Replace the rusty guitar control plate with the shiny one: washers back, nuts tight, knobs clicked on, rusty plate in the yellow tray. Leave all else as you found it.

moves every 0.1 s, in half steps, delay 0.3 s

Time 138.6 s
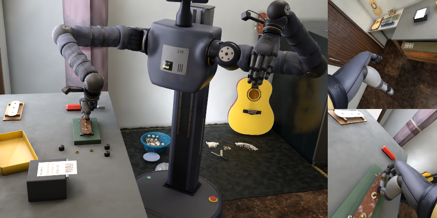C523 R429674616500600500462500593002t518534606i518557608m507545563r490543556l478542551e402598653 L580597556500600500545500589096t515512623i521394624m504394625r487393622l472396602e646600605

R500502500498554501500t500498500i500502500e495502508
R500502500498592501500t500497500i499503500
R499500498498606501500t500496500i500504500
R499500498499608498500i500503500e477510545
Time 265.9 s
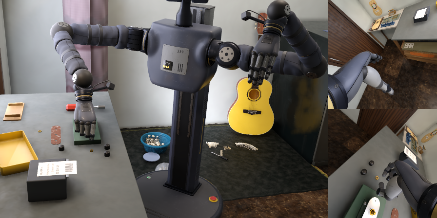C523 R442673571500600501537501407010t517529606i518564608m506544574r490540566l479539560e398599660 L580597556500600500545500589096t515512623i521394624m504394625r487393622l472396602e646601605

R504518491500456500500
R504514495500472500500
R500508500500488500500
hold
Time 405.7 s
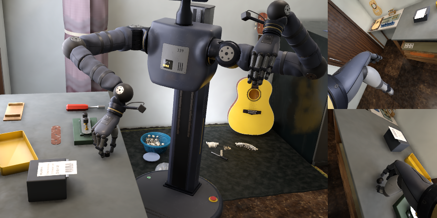C523 R458680561500600500443500418018t515523624i515570625m506543574r490540566l478539560e416606635 L580597555500600500545500589096t515512623i521394624m504394625r487393622l472396602e645601604

hold
hold
Rt500504500i500496500
Rt500504500i500496500
Ri500496500
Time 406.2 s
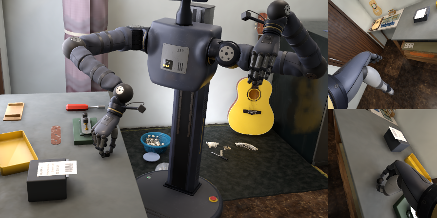C523 R459680561500600500443500418013t515527624i515567625m506543574r490540566l478539560e416606635 L580597555500600500545500589096t515512623i521394624m504394625r487393622l472396602e645601604

Rt500504500i500496500
Rt500501500i500499500
Rt501506498i501494498m500500499r500500499l501500499
Rt501510497i502490497m500500497r500500497l501500497
R499498503t501512496i502488496
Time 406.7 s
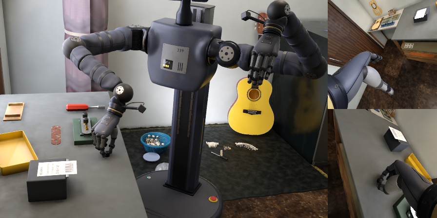C523 R459680561500600500443500418008t515531625i515563626m506543574r490540566l478539560e416606635 L580597556500600500545500589096t515512623i521394624m504394625r487393622l472396602e645601604

R499492503t501512496m500500497r500500497
R500484500m500500497r500500497l501501497
R500480500t501511497m500500497
R497466502t500507498i500492498m500500497r500500497
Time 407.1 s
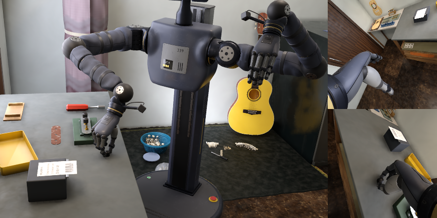C523 R459679562500600500443500418005t515532624i516562625m506543571r490540563l479539557e416605635 L580597555500600500545500589096t515512623i521394624m504394625r487393622l472396602e645601604

R493446507t500504499i500496499m500500497r500501497l500500498
R482438523m500500497l500501498
R463444549m500501498e460460549
R447460569500502500500r500501499e448468568
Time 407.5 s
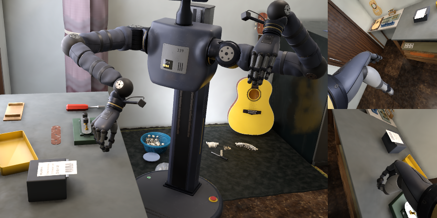C523 R458671562500600500443500418006t515532624i515562625m507544567r490540560l479540554e414601636 L580597555500600500545500589096t515512623i521394624m504394625r487393622l472396602e645601604

R439482579t500505499i500494499e444486580
R436498583500502500500t501507498i501493498e447500585
R435504581t501508498i501492498m500500499r500501499l500500499e451500592
R447506569t501509498i502491497m500500498r500501498l500501499
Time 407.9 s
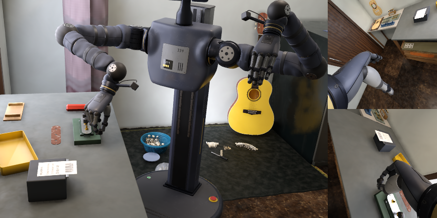C523 R447662576500600500442500418007t515532624i515563625m507544565r490541558l479541553e403595651 L580597556500600500545500589096t515512623i521394624m504394625r487393622l472396602e645601605

R464510548502502499500i501491497
R479510527t500510497
R490506511l500500499
R497502502501500502500t501507498i501495499
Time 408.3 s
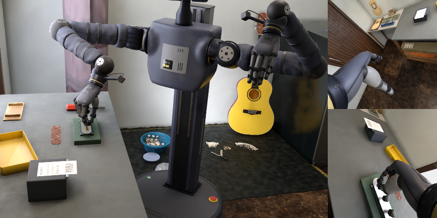C523 R436663591501600499441500419007t515532624i516562625m507545564r490542557l478542552e395596668 L580597556500600500545500589096t515512623i521394624m504394625r487393622l472396602e645601605

Rt501505499i501496499l500500501
Rm500500501r500500501l501499501
Rt500504499m500500502l501499502
Rt500505499r500500501
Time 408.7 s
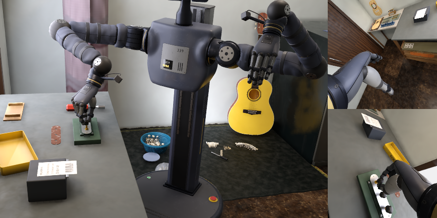C523 R434664592500600500441500419007t515532624i515562625m507544563r490542557l478542551e394597670 L580597555500600500545500589096t515512623i521394624m504394625r487393622l472396602e645601605

hold
hold
R502502499
R504506500
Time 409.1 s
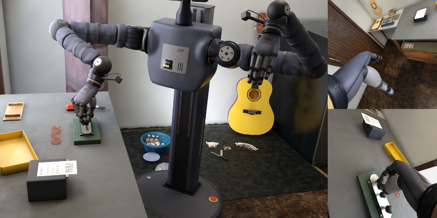C523 R434664592500600500441500419007t515532624i516562625m507544565r490542558l479541553e394597670 L580597556500600500545500589096t515512623i521394624m504394625r487393622l472396602e645601605

R503510501
R500512500
R500510500
R500508500
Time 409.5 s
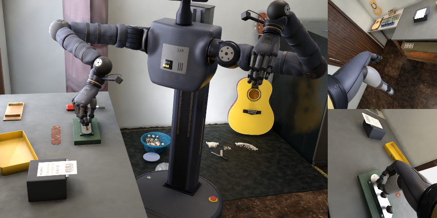C523 R435666592500600500441500419007t515532624i516562625m507544565r490542558l479541553e394598669 L580597556500600500545500589096t515512623i521394624m504394625r487393622l472396602e645601605

hold
hold
hold
Rt500502499i500497499
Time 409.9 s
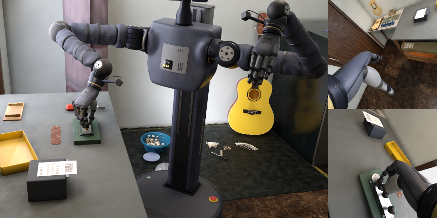C523 R435667592500600500441500419007t515532624i516563625m507544565r490542558l479541553e394598669 L580597556500600500545500589096t515512623i521394624m504394625r487393622l472396602e645601605

Rt501500500i500499500
Rt500498500i500502500
Rt500497500i500503500
hold
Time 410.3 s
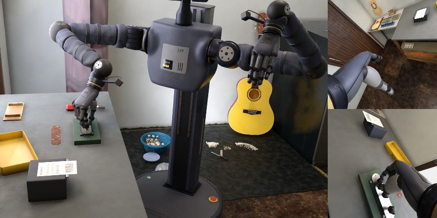C523 R435667592500600500441500419008t515531624i516563625m507544565r490542558l479541553e394599669 L580597556500600500545500589096t515512623i521394624m504394625r487393622l472396602e645601605

Rt500498500m500500501r500499501l500500501
R498498501m500501503r500500502l500498503
R498492501m500501504r500500502l501498503
R500486500m500499506r500497504l501498503
R500478500r500497504l500500502
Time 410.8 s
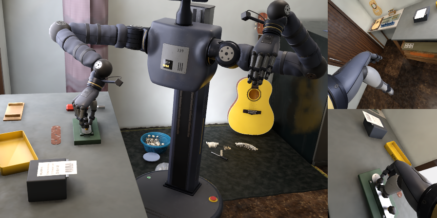C523 R435667592500600500441500419012t515528624i516566625m507544566r490542558l479541553e394598669 L580597556500600500545500589096t515512623i521394624m504394625r487393622l472396602e645601605

R498480501m500499504l500500502
R500490500i499500500r500500502l500500502
Rm499500502r500500502
Rl500500502
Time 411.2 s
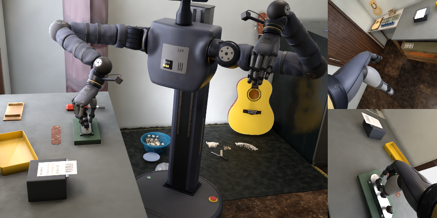C523 R435664592500600500441500419012t515528624i516566625m507544572r490539563l479539557e394597670 L580597556500600500545500589096t515512623i521394624m504394625r487393622l472396602e645601605

Rr500501501
Rt500505500i501495500r500501501
hold
R500502500
Rt500504500i500495500
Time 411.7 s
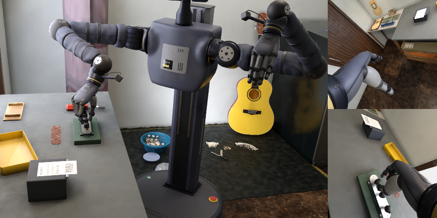C523 R435663592500600500441500419012t515528624i515566625m506543574r490540565l479539559e394597670 L580597556500600500545500589096t515512623i521394624m504394625r487393622l472396602e645601605

R500502500t500504500i500496500
R500504500t500504500i500495500
R500506500t500504500i501495500
R500506500t500504500i501495500
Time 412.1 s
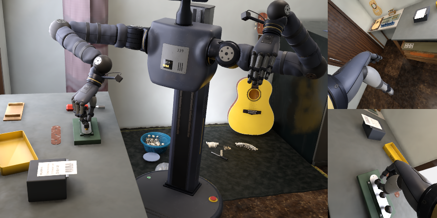C523 R435663592500600500441500419003t515534624i516560625m506543574r490540566l479539560e394597670 L580597556500600500545500589096t515512623i521394624m504394625r487393622l472396602e645601605

R498508501t500504500i501495500
R498512501t499505500i500495500
R499518503t500506499e501502497
R499522503t501513496i502487496m500500499r500500499l500501499
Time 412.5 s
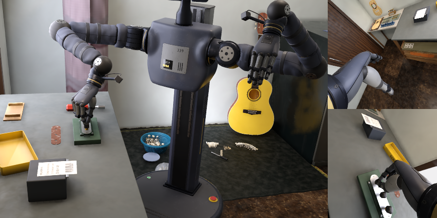C523 R435664592500600500441500419000t515537625i517555626m506544574r490540566l479539560e394597670 L580597556500600500545500589096t515512623i521394624m504394625r487393622l472396602e645601605

R498526501t503524491i505477490m501500497r500500497l501500497
R497528502t504531485i506469484
R498528504t504529487i506472486m500500497r500500497l501501497
Rt503525489i504476489m500500497r500500497l501500497
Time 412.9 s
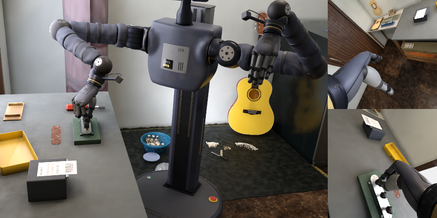C523 R435664592500600499441499419000t515539625i517552626m506544574r490540565l478539559e394597669 L581597556500600500545500589096t515512623i521394624m504394625r487393622l472396602e645601604

Rt504526489i505476489m500500497
Rt503520492i504481492m500500497r500500497l500500498
Rt502514495i502487495m500500497r499501498
R498522504t502512496i502489496m500500499r499501499
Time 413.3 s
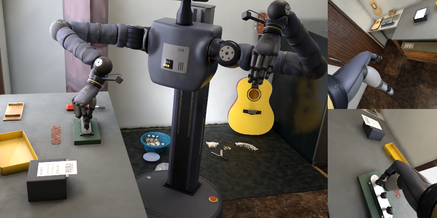C523 R435665592500600498441498419000t514539625i517552626m506544570r491540562l479540556e394597669 L581597556500600500545500589096t515512623i521394624m504394625r487393622l472396602e645601604

R498510504t501502498i500500499m500500502r500500502l500500502
R498504504t501492500i499511500m500500506r500500504l500499504
R499502503t501487500i499515500m500500506r500499504
R499502503t501486500i499516499m500500505r500500502
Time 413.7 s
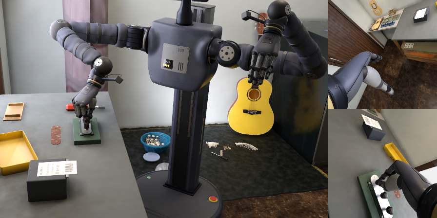C523 R435664592500600499441499419000t514539625i516552626m506544567r490540559l479540554e394597669 L581597556500600500545500589096t515512623i521394624m504394625r487393622l472396602e645601604

R499504503t500490500r500500502l500500502
R500506500t500497500i499503500r500500502
R500510500i500499501
R500512500t500502500
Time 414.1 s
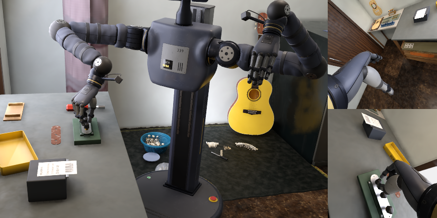C523 R435665592500600500441500419014t515527624i516567625m506544574r490540564l479539558e394597670 L580597556500600500545500589096t515512623i521394624m504394625r487393622l472396602e645601605

R500512500i500498500r500500501
R500510500t500501500
hold
hold
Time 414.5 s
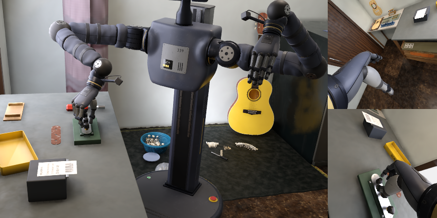C523 R435667592500600500441500419016t515525624i515568626m506543574r490540565l478539559e394598669 L580597555500600500545500589096t515512623i521394624m504394625r487393622l472396602e645601604

hold
Rt500505500i500495500
hold
Rt500505500i500495500
Rt500504500i501494500
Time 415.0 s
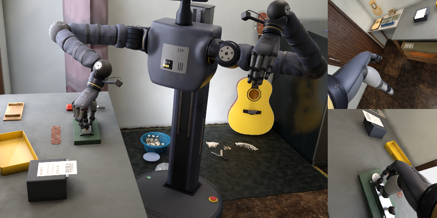C523 R435668592500600500441500419013t515527624i515567626m506543574r490540566l478539559e394599669 L580597556500600500545500589096t515512623i521394624m504394625r487393622l472396602e645601604

Rt500502499i500496499
Rt500509497i501491497m500500498r500501498l500501499
Rt501515495i502485494m500500497r500500497l501500497
Rt502517495i503483494l501501497
Rt502517495m500500497r500500497
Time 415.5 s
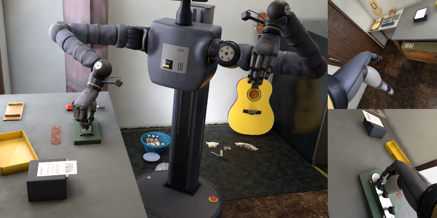C523 R435668592500600500441500419008t515530625i515562626m506543574r490540566l478539559e394599669 L580597556500600500545500589096t515512623i521394624m504394625r487393622l472396602e645601604

R500498500m500500497r500500497l501501498
R500494500m500500497r500500497l500500498
R500492500m500500497r500500497l500500498
hold
Rm500500497r500501497l500501498
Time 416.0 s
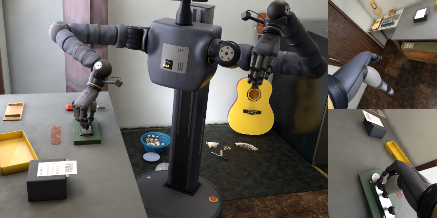C523 R435668592500600500441500419006t515532624i516561625m507544570r490540561l479540555e394599669 L580597556500600500545500589096t515512623i521394624m504394625r487393622l472396602e645601604

hold
Rm500500497l500501498
Rm500500497r499501499
Rt501509498i501492498m500500499
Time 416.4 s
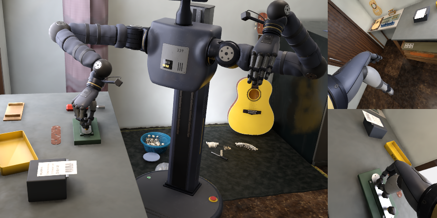C523 R435667592500600500441500419006t515532624i516561625m507544567r491540559l479540553e394599669 L580597555500600500545500589096t515512623i521394624m504394625r487393622l472396602e645601604

Rt500501500i500501500m500500502r500500501l500500501
Rt500499500i500502500m500500502
Rt500498500i500503500
Rt500497500i500503500
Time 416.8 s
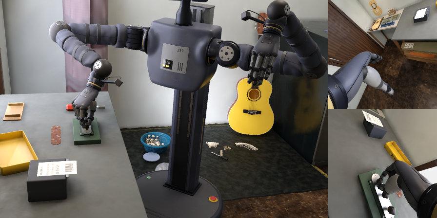C523 R435667592500600500441500419007t515531625i516561626m507544565r490541557l478541552e394599669 L580597555500600500545500589096t515512623i521394624m504394625r487393622l472396602e645601604

Rt500492500i499507500m500500502r500499502l500500501
Ri499507500m500498504l501499504
Rm500498504l500499503
Ri500503500m500499504r499501504l500500503
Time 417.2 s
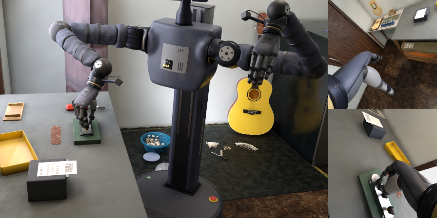C523 R435667592500600500441500419013t515527625i516566626m507544566r490541559l478541553e394598669 L580597556500600500545500589096t515512623i521394624m504394625r487393622l472396602e645601604

Rl500500502
Rm500500502r500500504
Rm499501503r500500502l500500502
R501488502r500500502l500500501
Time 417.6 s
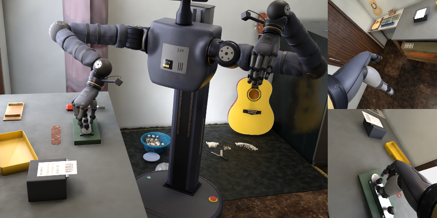C523 R435667592500600500441500419020t515522625i515571626m507542571r490541563l478540557e394599669 L580597556500600500545500589096t515512623i521394624m504394625r487393622l472396602e645601604

R501470502r500500502e500482504
R500468500m500501501l501499501e502478503
R500484500
hold
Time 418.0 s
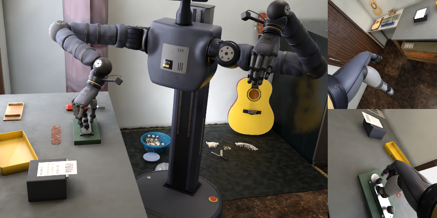C523 R435665592500600500441500419021t515522625i515572626m506543574r490541565l478540558e394598669 L580597555500600500545500589096t515512623i521394624m504394625r487393622l472396602e645601604

hold
hold
Rt500497501i499505501
Rt500487501i499516501
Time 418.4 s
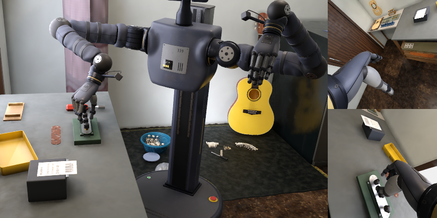C523 R435662592500600500441500419021t515522625i515572626m506543574r490540566l479539559e394595670 L580597555500600500545500589096t515512623i521394624m504394625r487393622l472396602e645601605

Rt500475500i500526500
Rt500471498i500527497
Rt500478497i501518497
hold
hold
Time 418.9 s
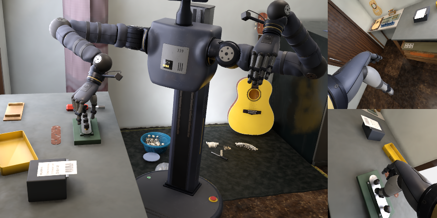C523 R435662592500600500441500419049t515505626i514593627m506544574r490540566l479539559e394595670 L580597556500600500545500589096t515512623i521394624m504394625r487393622l472396602e645601605

hold
R487502501500506500500t500508501i500497501
R473504503500512500500t501515501i500489502
R457508503500522500500t500516498
